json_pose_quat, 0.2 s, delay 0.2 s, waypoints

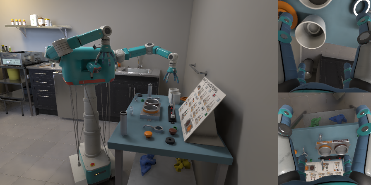R 352 44 352, 0 0 -100, 0 100 0, 126, tips 0 -73 123, 72 0 123, 0 72 123, -72 0 123. L 356 654 177, 0 -1 -100, 33 -94 1, 126, tips 0 73 123, 73 0 123, 0 -73 123, -73 0 123. Base. Camera 1466 -327 500, -83 48 -29, 49 87 4
{"right": {"position": [0.352, 0.044, 0.352], "rotation": [0.001, 0.000, -1.000, 0.000], "gripper": 0.126, "thumb": [0.000, -0.073, 0.123], "index": [0.072, 0.000, 0.123], "middle": [0.000, 0.072, 0.123], "ring": [-0.072, 0.000, 0.123]}, "left": {"position": [0.356, 0.654, 0.177], "rotation": [0.005, 0.986, 0.167, 0.001], "gripper": 0.126, "thumb": [0.000, 0.073, 0.123], "index": [0.073, 0.000, 0.123], "middle": [0.000, -0.073, 0.123], "ring": [-0.073, 0.000, 0.123]}, "base": [0.000, 0.000, 0.000]}

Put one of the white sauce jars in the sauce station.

{"left": {"position": [0.359, 0.701, 0.127], "rotation": [0.000, 0.982, 0.188, 0.004]}}
